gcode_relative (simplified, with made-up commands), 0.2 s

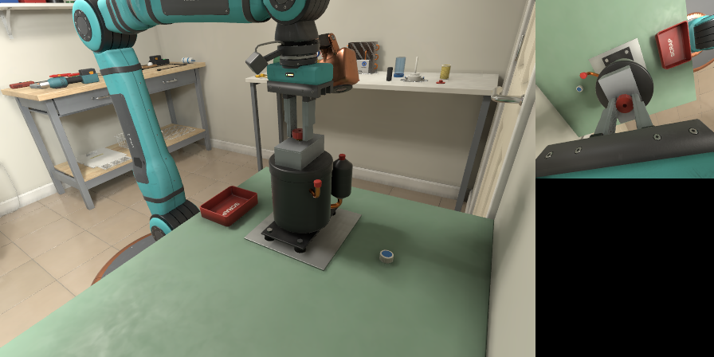R 492 -164 219, 0 0 -100, -87 49 0, 26. Camera 572 -703 407, -24 86 -46, 97 23 -7

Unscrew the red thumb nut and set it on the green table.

G91 G1 X0.0 Y0.0 Z0.0 A0.0 B0.0 C23.7 S20.5
